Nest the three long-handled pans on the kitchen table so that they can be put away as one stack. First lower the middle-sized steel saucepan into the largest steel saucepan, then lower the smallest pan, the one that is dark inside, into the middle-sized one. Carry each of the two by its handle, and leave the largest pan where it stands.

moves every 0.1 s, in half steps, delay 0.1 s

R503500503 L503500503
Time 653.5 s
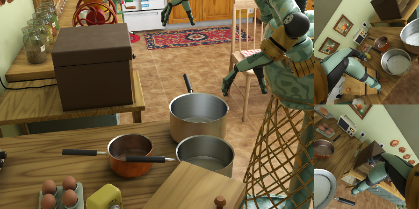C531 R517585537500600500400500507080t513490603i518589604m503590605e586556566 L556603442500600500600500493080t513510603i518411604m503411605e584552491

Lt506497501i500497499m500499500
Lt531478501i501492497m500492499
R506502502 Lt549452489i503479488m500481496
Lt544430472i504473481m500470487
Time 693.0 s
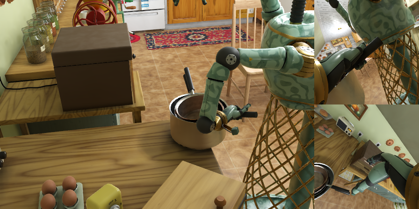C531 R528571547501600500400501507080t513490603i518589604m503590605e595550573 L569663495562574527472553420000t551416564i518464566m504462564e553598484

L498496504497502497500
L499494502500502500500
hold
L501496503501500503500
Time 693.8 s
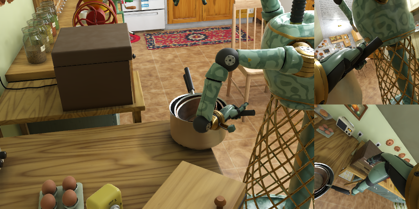C531 R528571547501600500400501507080t513490603i518589604m503590605e595550573 L569663495566571523474551418000t552417564i518464566m504462564e553599485

Lt503503503i501486515m500487520
Lt500502502i502472520m500472527
L504500502t500502502i502474516m500472522
Lt500502502i501478510
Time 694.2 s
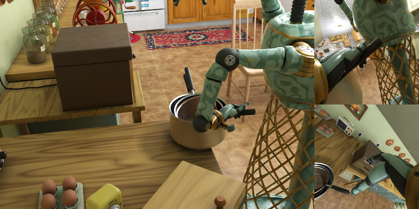C531 R528571547501600500400501507080t513490603i518589604m503590605e595550573 L569662496566572524473551418000t552418565i519442585m504441590e553599485

Lt502503502i500489503m500488504
Lt503503502i500496501m500495501
Lt503503502
Lt502502502
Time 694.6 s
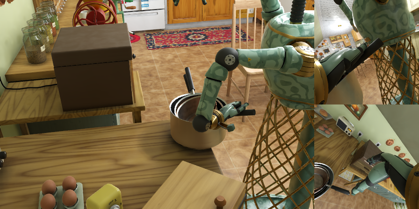C531 R528571547501600500400501507080t513490603i518589604m503590605e595550573 L569663496566572524473551418000t553419567i520432588m504430593e553599485

Lt502502502i500501500
Lt502502502
Lt502502501
L503498499
L500492500
L496484500
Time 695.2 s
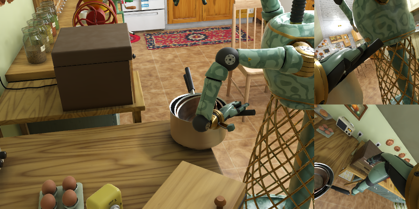C531 R528571547501600500400501507080t513490603i518589604m503590605e595550573 L568662496566572524473551419000t554421568i520432588m504430593e553598485

L489474500
L477458497t499499499
L468446493
L467436486t499498499e507468473
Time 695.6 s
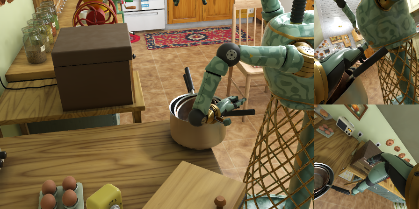C531 R528571547501600500400501507080t513490603i518589604m503590605e595550573 L563653494565572524473551419000t555421568i520432588m504430593e554593485

L474428480
L496426474
L517430475e519448480
L524446480e520456474
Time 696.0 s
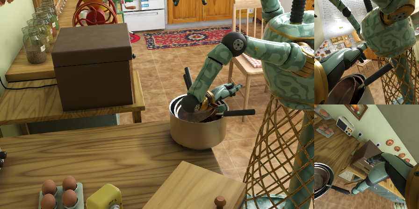C531 R528571547501600500400501507080t513490603i518589604m503590605e595550573 L561638489565572524473551418000t554420567i520432588m504430593e557582479

L523464488
L513482495
hold
hold
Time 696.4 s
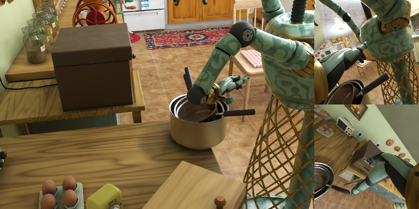C531 R528571547501600500400501507080t513490603i518589604m503590605e595550573 L563633487565572524473551419000t554419567i520432588m504430593e560577477

hold
L506500502
hold
hold
